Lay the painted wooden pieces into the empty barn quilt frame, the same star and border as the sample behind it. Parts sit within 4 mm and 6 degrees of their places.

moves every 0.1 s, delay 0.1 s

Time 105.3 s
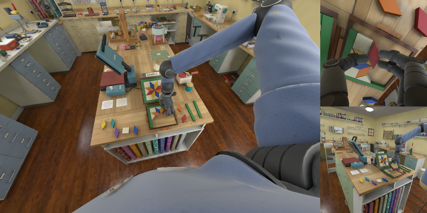C553 R511671370500600500557500418022t500476659i515521661m485521661e604530378 E488552

R498506499
R498505500
R499503501
R499501500
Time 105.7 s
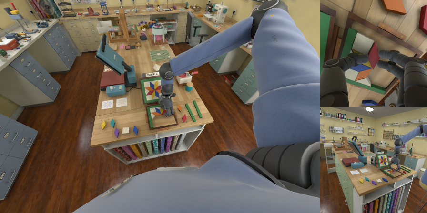C553 R511674371500600501557501418022t500476659i515521661m485521661e603533379 E488552

R499500500
R499500499
hold
hold
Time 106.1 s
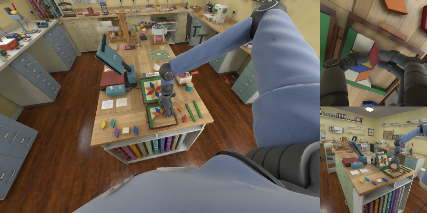C553 R511675371500600501557501418022t500476659i515521661m485521661e603534379 E488552

hold
R499498499t500502499i500498499m500498499
Rt500499500i500499500m500499500
Rt500498500i500502500m500502500
R499498499t500497500i500503500m500503500
R499496499i500504500m500505500
R500494499
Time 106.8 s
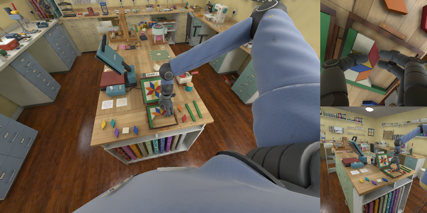C553 R511674371500600501557501418025t500475659i515522661m485522661e603533379 E488552

R501490498
R503486497500498500500
R514487494500492500500
R527491489500485500500m500499499e530492487
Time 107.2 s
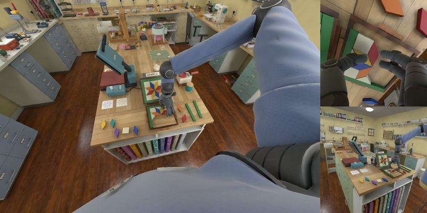C553 R512671371500600501558501419029t500473659i515525661m485526661e605531378 E488552

R543496483500478500500e545495479
R554499480500472500500e554500472
R556501479499471499500e557503469
R550501481500473499500
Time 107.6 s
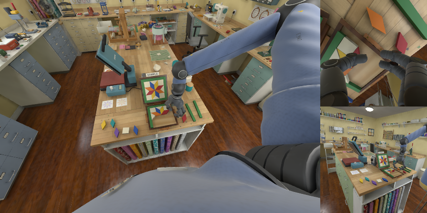C553 R527669365499600501577501437029t500473659i515525661m485525660e623529369 E488552

R536502485500480499500e544512473
R522500490500488499500e531517480
R509500495500495499500e517515489
hold
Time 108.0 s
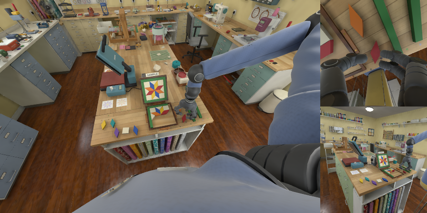C553 R546670358499600501595501469029t500473659i515525661m485525660e641533358 E488552

hold
R499498499
R500499499e504504496
R499503498e504511497
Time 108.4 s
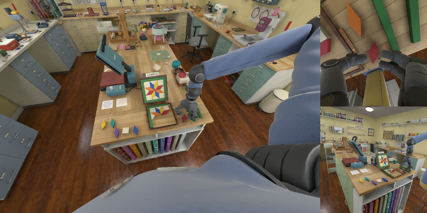C553 R547670358500600501595500470029t500473659i515525661m485525660e642534357 E488552

R499508498e507518497
R498511499e507521498
R498514498e505519499
R498511498
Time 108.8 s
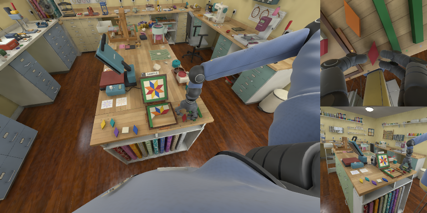C553 R547672358500600500595500470029t500473659i515525661m485525660e643539357 E488552

R499506498
R499502499
hold
R500499498500499500500
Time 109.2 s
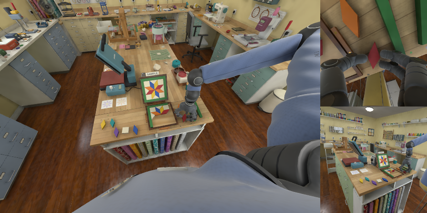C553 R547676358500600501595500470029t500473659i515525661m485525660e642542358 E488552

hold
hold
Rt500504500i500495499m500496500
Rt500505500i500494499m500495500
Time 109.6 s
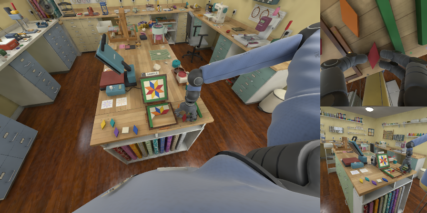C553 R547676358500600501596500471029t500473659i515525661m485525660e643542357 E488552

Rt500505500
Rt500504500i500495500m500495500
R499499499t500499499i500499499m500500499
Rt500501498i500498499m500498499
R499499499t500502497i500497498
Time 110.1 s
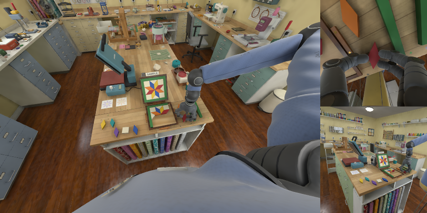C553 R547676358500600501596500470022t500476659i515521661m485521660e643542357 E488552

R499495499t500504498m500497499
R499491499
R498485499t500503499
R495481499500502500500
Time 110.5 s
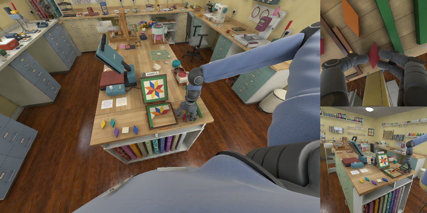C553 R547674357500600500596500470022t500476658i515521660m485521660e643542357 E488552

R484482499500506500500
R470486500500511500500e475490518
R454492501500516499500e456493531
R442497500500520499500e442498537
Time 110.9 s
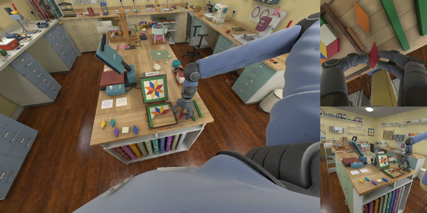C553 R537667358500600501591501459022t500476659i515521660m485520660e637537361 E488552

R436500500500523500500e437502535
R436501500500523500500e439505530
R439500499500522501500e441506524
R445500499500520501500e448504519
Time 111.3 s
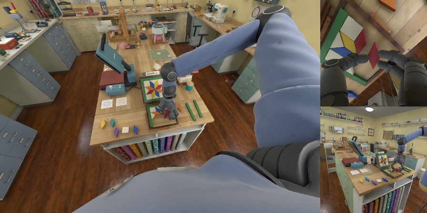C553 R510667358501600500572500430022t500476659i515521660m485520660e608536377 E488552

R461500499500515501500
R476500499500509501500
R489499499
hold
